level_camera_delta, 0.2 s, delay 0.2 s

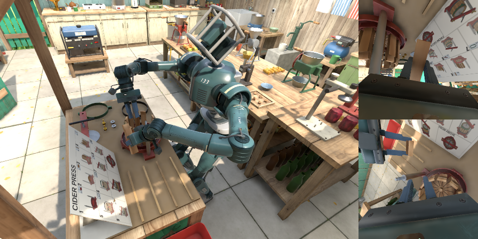R -196 571 708, 24 86 -45, -90 37 22, 27. L -187 624 582, -60 73 33, -67 -23 -71, 29. Base. Camera 846, 3 64 77, 100 -5 0

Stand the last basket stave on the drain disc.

R472472449487536475500 L500500499500500500491
